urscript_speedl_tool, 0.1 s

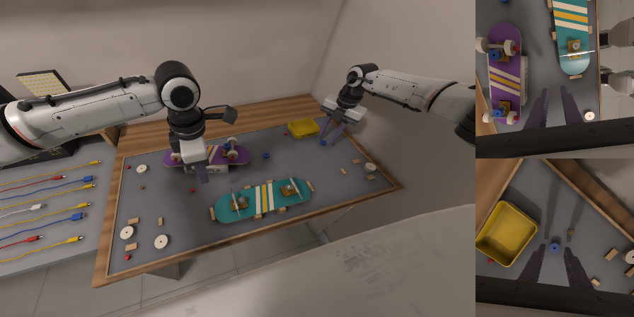R 363 503 501, 0 100 0, 72 0 -69, 41. L -97 404 261, 0 100 0, 28 0 -96, 26. Base. Camera 1350, 0 79 62, 100 0 0

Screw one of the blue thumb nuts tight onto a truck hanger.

speedl(in_tool([-0.002, -0.003, 0.051, 0.00, 0.00, 0.00]), a=5) # right
rq_move(173) # right
speedl(in_tool([0.000, 0.000, 0.000, 0.00, 0.00, 0.00]), a=5) # left
rq_move(203) # left
set_base([0.000, 0.000, 0.00])
